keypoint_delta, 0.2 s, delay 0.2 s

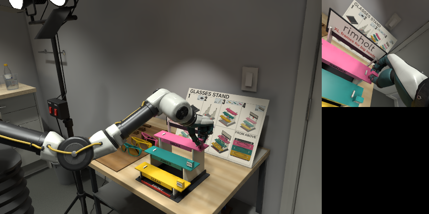R 122 398 796, 15 98 15, 68 -21 70, 8, tips 16 35 124, 24 57 125, 6 58 126, -10 43 56, -22 42 51. Base. Camera 582, -2 31 95, 100 5 0

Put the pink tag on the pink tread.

R499508500505498505495501494t502515495i498493497m500495498r500500500l501499501 B500500500
